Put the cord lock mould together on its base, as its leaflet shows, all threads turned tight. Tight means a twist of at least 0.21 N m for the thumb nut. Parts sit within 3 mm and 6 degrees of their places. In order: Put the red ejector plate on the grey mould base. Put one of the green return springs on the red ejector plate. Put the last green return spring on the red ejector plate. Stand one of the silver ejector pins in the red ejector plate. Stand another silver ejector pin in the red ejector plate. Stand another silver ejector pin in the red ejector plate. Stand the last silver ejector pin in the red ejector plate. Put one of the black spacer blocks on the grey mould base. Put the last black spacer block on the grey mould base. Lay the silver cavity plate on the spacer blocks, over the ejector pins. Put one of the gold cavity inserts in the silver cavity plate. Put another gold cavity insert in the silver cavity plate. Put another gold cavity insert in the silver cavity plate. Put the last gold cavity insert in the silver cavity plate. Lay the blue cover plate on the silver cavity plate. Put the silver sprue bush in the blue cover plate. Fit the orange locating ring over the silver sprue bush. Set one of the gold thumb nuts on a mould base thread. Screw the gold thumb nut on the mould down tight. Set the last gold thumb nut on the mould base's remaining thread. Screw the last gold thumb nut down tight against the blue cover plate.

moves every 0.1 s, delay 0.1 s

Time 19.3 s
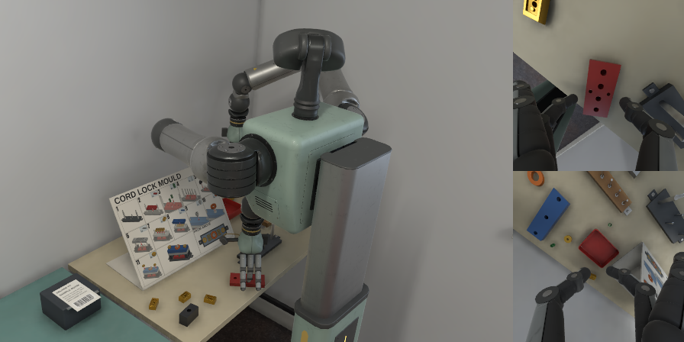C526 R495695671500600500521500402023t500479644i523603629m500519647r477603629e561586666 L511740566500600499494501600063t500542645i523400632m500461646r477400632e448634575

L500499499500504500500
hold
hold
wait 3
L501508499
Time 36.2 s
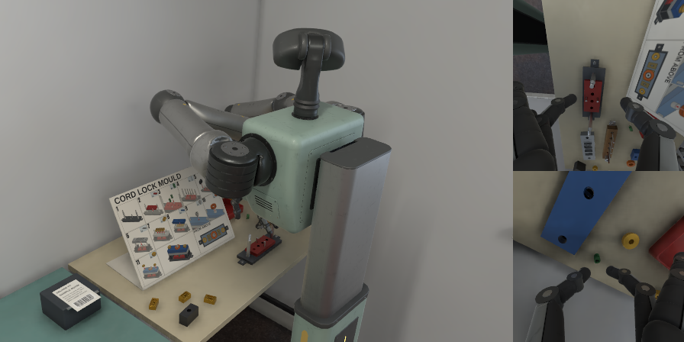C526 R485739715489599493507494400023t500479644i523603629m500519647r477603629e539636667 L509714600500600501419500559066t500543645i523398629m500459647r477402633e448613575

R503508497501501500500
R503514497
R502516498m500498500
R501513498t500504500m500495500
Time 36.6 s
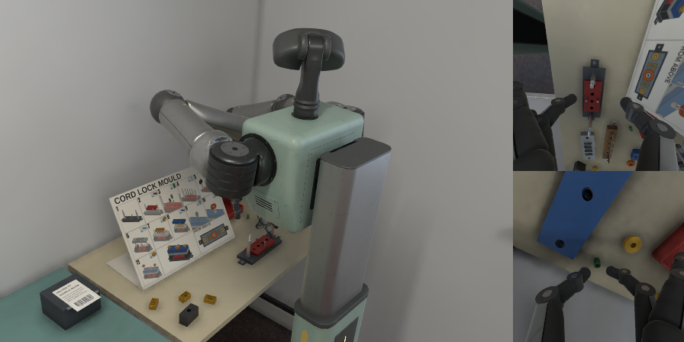C526 R486742715489599494506494400023t500479644i523603629m500519647r477603629e539638666 L509714600500600501419500559066t500543645i523398629m500459647r477402633e448613575

R500507497
Rm500495500
Rt500504500m500495500
R501499498t500504500m500495500
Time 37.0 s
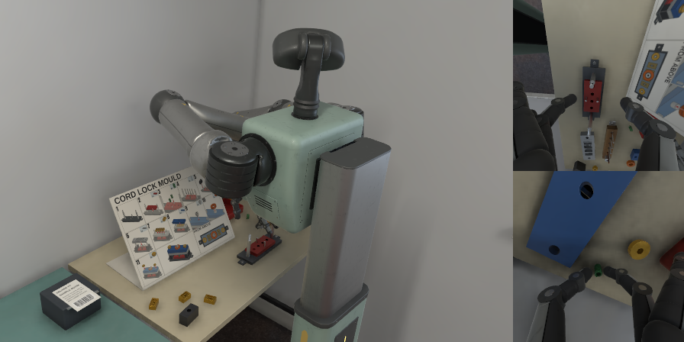C526 R485747715489599494506494400014t500482644i523603629m500514647r477603629e537642664 L509714600500600501419500559066t500543645i523398629m500459647r477402633e448613575

R501499498m500495500
Rt500504501m500499500
Rt500503499i500499501m500494497r500499501
R502497497t500507497i500495504m500487494r500495504
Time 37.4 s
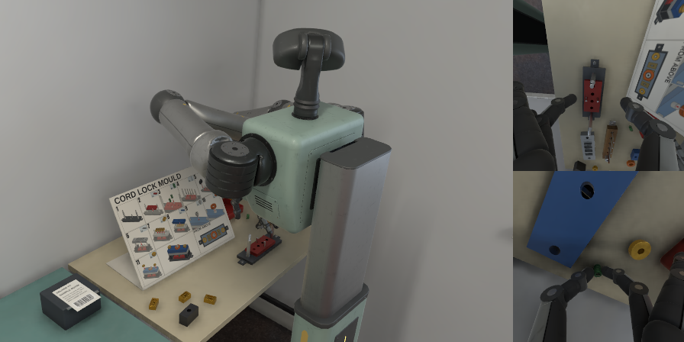C526 R485747715489599494506494400009t500485645i523603629m500512647r477603629e536642664 L509714600500600501419500559066t500543645i523398629m500459647r477402633e448613575

R502490496t500510495i500494505m500481491r500494505
R502483495i500494505m500483492r500494505
R504480486t500511495i500494505m500483492r500494505
R507481474i500494505r500494505
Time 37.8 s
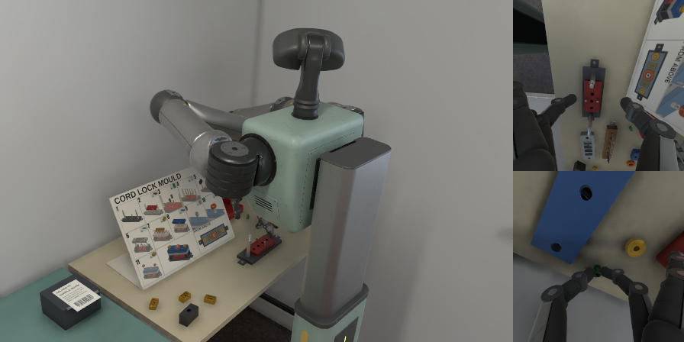C526 R486743714488599494506495400007t500486644i523598633m500510646r477598633e539639666 L509714600500600501419500559066t500543645i523398629m500459647r477402633e448613575

R510482462t500510496i500493505r500493505
R512483451i500493505r500493505
R512482445e534487510
R512483445i500496502r500496502e525489507
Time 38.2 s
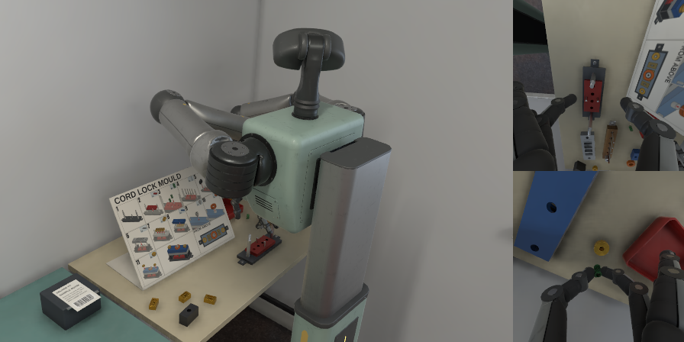C526 R489736699488599495506495400007t500486644i523590639m500510646r477590639e557631673 L509714600500600501419500559066t500543645i523398629m500459647r477402633e448613575

R509487457
R505492473
R503496486i500496502r500496502
Ri500495503r500495503
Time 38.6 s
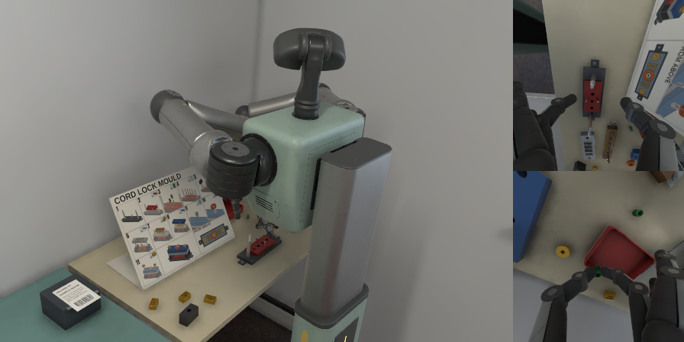C526 R492730681488599495506495400007t500486644i523586641m500510646r477586641e567628675 L509714600500600501419500559066t500543645i523398629m500459647r477402633e447613575

R500499498
hold
hold
hold
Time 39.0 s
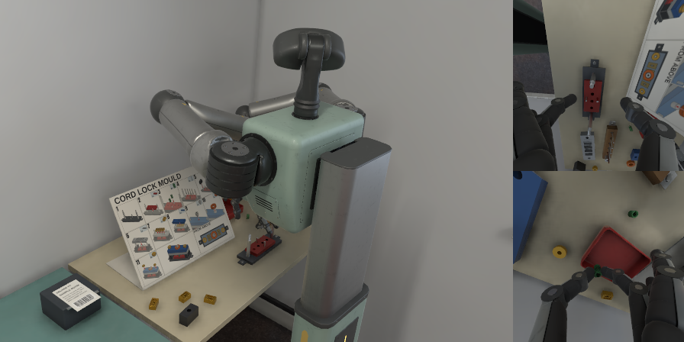C526 R492730680488599494506495400007t500486644i523581644m500510646r477581644e567627675 L509714600500600501419500559066t500543645i523398629m500459647r477402633e447613575

R500499499
R499500499
hold
R500499499
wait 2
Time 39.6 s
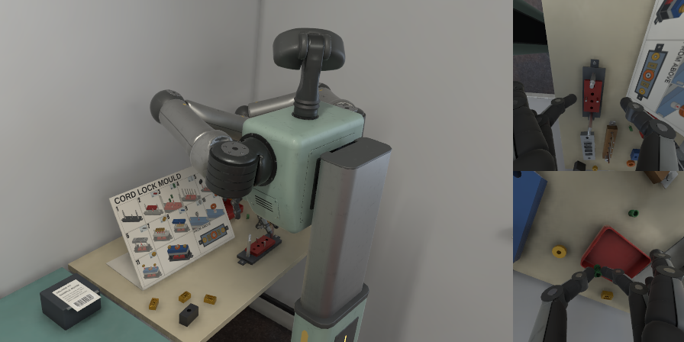C526 R492731681488599494506495400007t500486644i523581644m500510646r477581644e567628675 L509714600500600501419500559066t500543645i523398629m500459647r477402633e447613575

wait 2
Re496497499 L500500499e501499501
R500500498 Le500497501
Re494494499 Le501496502
Re494494499 Le501496502
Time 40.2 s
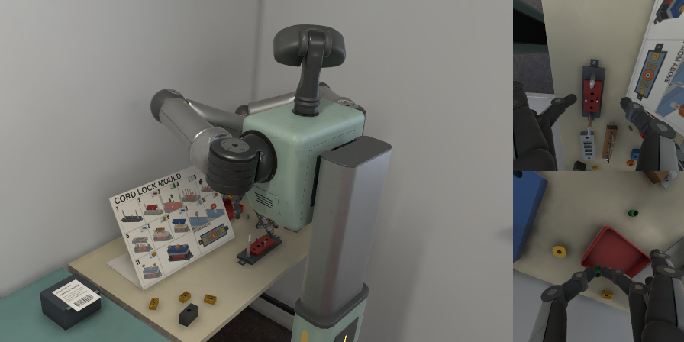C526 R492731680488599494506495400007t500486644i523581644m500510646r477581644e566626675 L509715600500600501419500559066t500543645i523398629m500459647r477402633e448612575

Re493492498 L500500498e502495502
Re493492498 Le502495502
Re493491498 Le502494502
Re493493498 Le502495501
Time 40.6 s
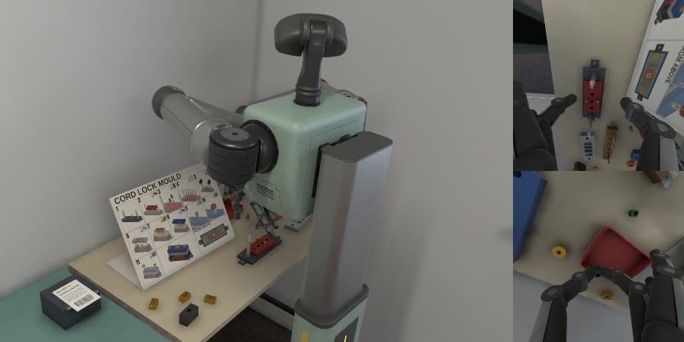C526 R492731680488599494506495400007t500486644i523581644m500510646r477581644e564622674 L509715600500600501419500559066t500543645i523398629m500459647r477402633e449609576

Re494494497 Le502495501
Re493493497 Le502494501
Re492492497 L501499498e502494501
R501499498e493493497 Le502495501
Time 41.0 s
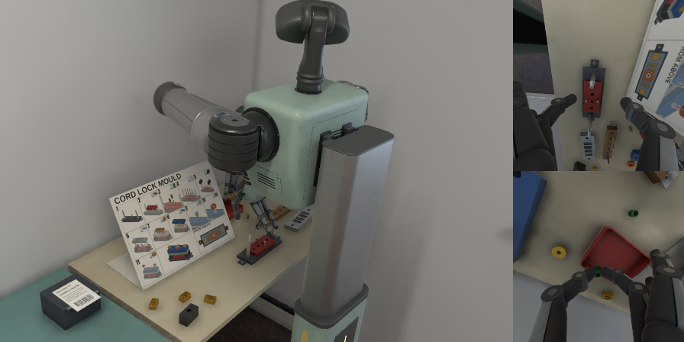C526 R492731681488599494506495400007t500486644i523581644m500510646r477581644e562619674 L509715600500600501419500559066t500543645i523398629m500459647r477402633e450607577

Re494493496 Le502495500
Re492492496 Le503493500
R500498499e492493496 Le503493500
Re494496497 L500499499e502496500
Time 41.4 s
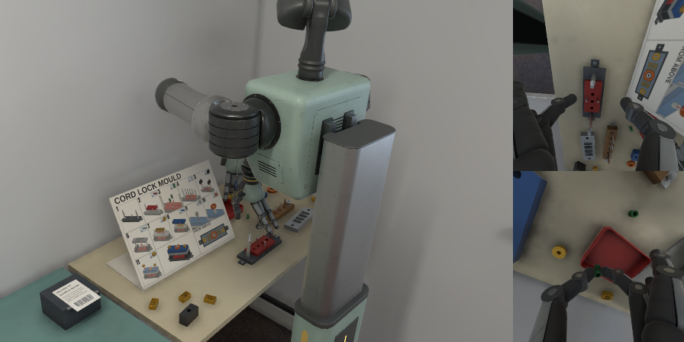C526 R492731681488599494506494400007t500486644i523581644m500510646r477581644e559614672 L509715600500600501419500559066t500543645i523398629m500459647r477402633e451604577

Re496498498 Le501498500
L500498498
hold
hold
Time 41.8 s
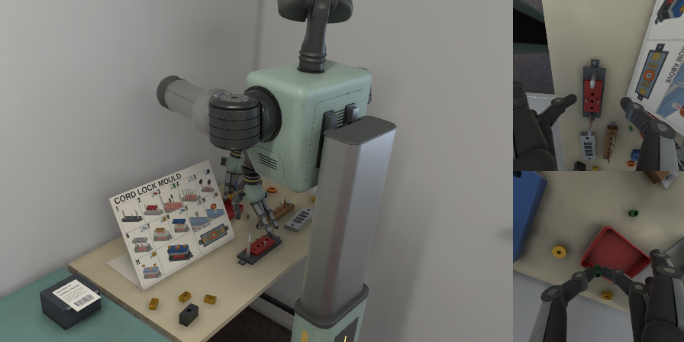C526 R492731681488599494506495400007t500486644i523581644m500510646r477581644e559614672 L509715600500600501419500559066t500543645i523398629m500459647r477402633e451603577

hold
R505498491500499500500 L498494495
R511499483 L495488490
R520500470500498500500 L490478483
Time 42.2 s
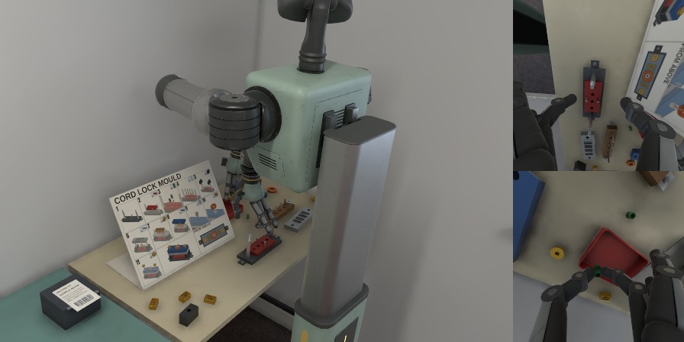C526 R494731677488599494507495400007t500486644i523581644m500510646r477581644e561614672 L508712598500600501419500559066t500543645i523398629m500459647r477402633e450602576

R528501458500498500500 L486469477
R533501451500497500500 L483465474
R535501448500497500500e523499502 L484466475
R532501448500497500500 L489476481
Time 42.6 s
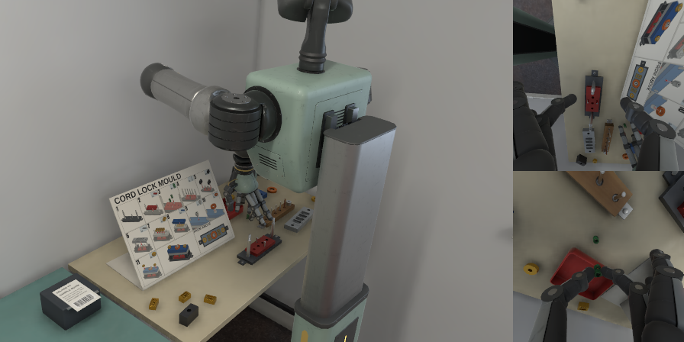C526 R505731660488599494511495401007t500486644i523581644m500510646r477581644e570614673 L502700590500600501419499559066t500543645i523398629m500459647r477402633e442594572

R531503445500496499500 L492484488
R526504444499496499500 L496493495
R521503443499495500500
R514503443500494500500
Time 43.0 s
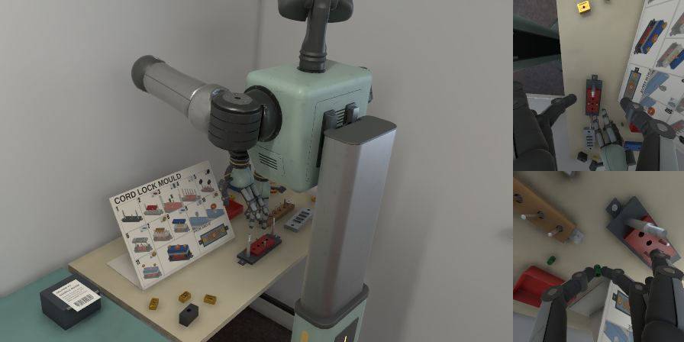C526 R517733636489599493516494401007t500486644i523581644m500510646r477581644e576616672 L499694586500600501419500559066t500543645i523398629m500459647r477402633e437588567

R508503448500495500500e481515494 L501499498
R504502462500496500500e482511495
R501501477
R501500487
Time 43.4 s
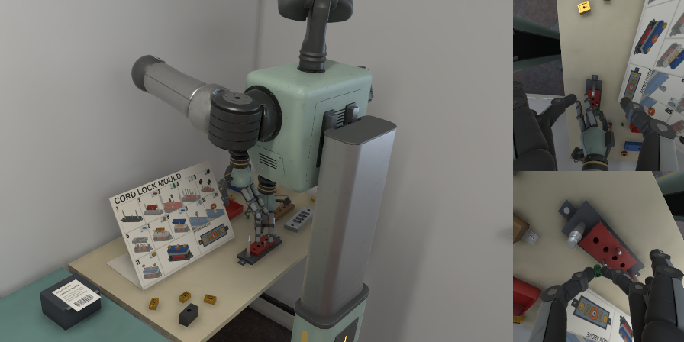C526 R519734616490599492523495403007t500486644i523581644m500510646r477581644e569623670 L499694586500600501419500559066t500543645i523398629m500459647r477402633e437588568

R501500493499499500500
R501499497
R500499498500500500500 L500500498
hold
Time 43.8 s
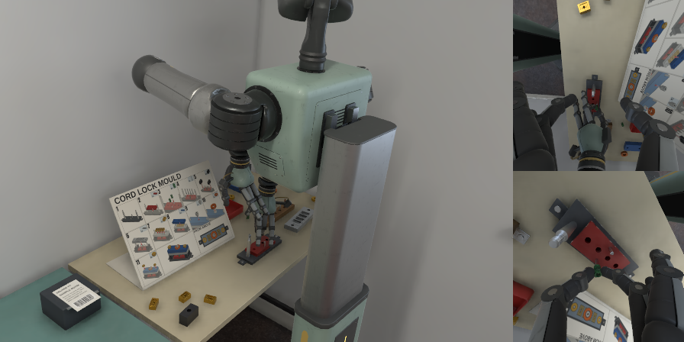C526 R520735615490599491524494403007t500486644i523581644m500510646r477581644e569624670 L499694586500600501419500559066t500543645i523398629m500459647r477402633e437588568

hold
hold
hold
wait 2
R500500499
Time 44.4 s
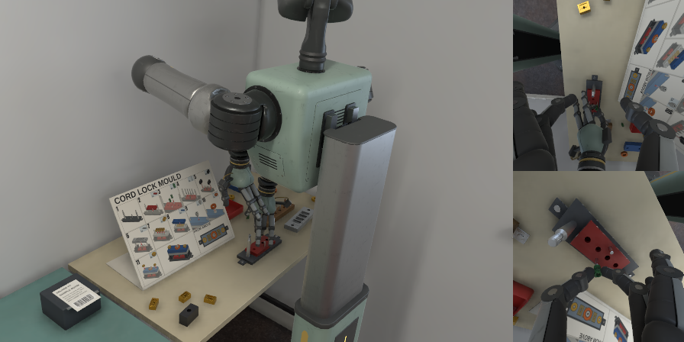C526 R519735614490599491524494403007t500486644i523581644m500510646r477581644e569624670 L499694586500600501419500559066t500543645i523398629m500459647r477402633e437588568

R499501498500501501500
R499502498499501502500t500511495m500484493
R499502499
R500502499
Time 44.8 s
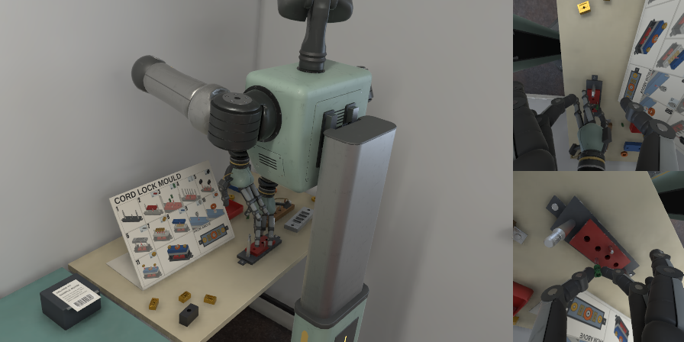C526 R519736614488599491523494403007t500486644i523581644m500510646r477581644e570625670 L499694586500600501419500559066t500543645i523398629m500459647r477402633e437588568

R500502498
R501502498
R501502498
R500503499
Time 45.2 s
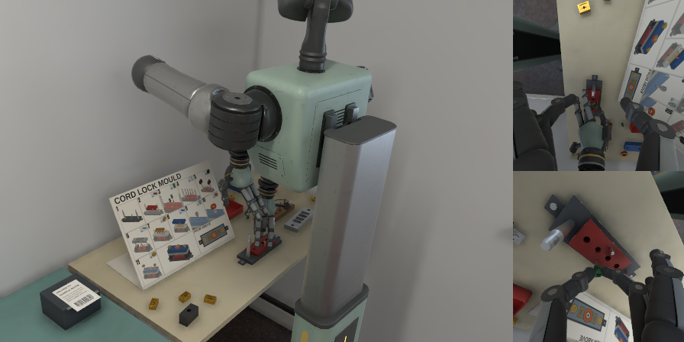C526 R519737614488599491523494403006t500486644i523581644m500510646r477581644e570625669 L499694586500600501419500559066t500543645i523398629m500459647r477402633e437588568

R500503499
R500504499
R500504499
R500504499
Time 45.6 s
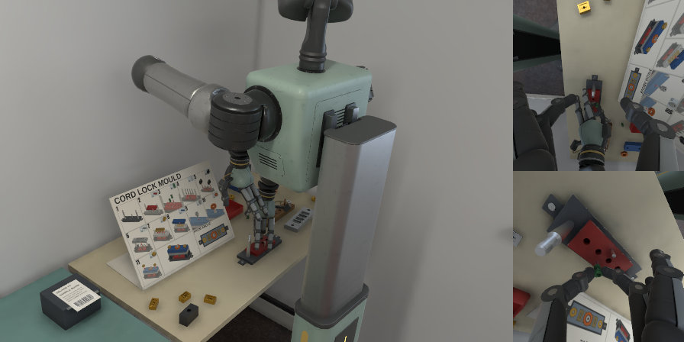C526 R519739614488599491523494403006t500486644i523581644m500510646r477581644e570626669 L499694586500600501419500559066t500543645i523398629m500459647r477402633e437588568

R500504498
R501505498
R501505499
R500503499
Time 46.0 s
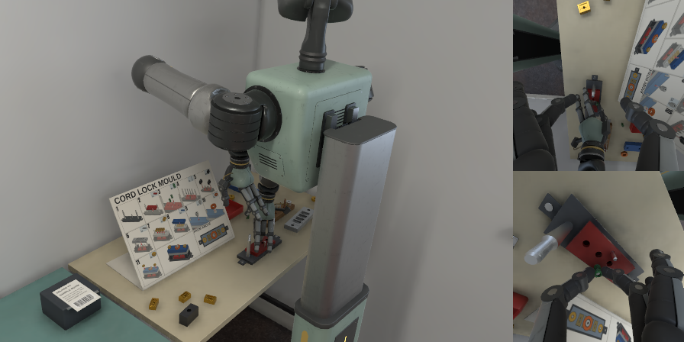C526 R519741614488599491523494403006t500486644i523581644m500510646r477581644e570628668 L499694586500600501419500559066t500543645i523398629m500459647r477402633e437588568

hold
R500499499
hold
hold
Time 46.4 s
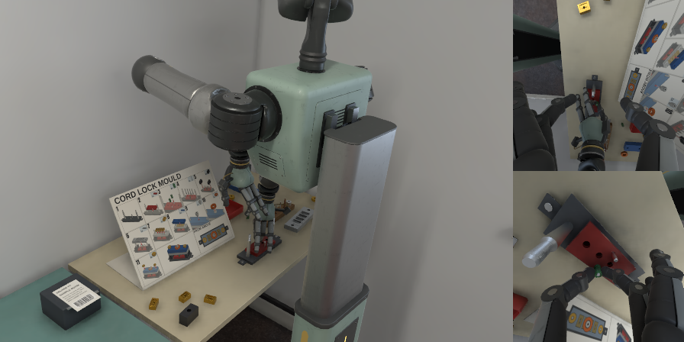C526 R519741614488599491523494403006t500487644i523581644m500510646r477581644e570628668 L499694586500600501419500559066t500543645i523398629m500459647r477402633e437588568

hold
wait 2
R500499498t500506498m500489496
Rt500501500m500498500
Rt500499500m500501500
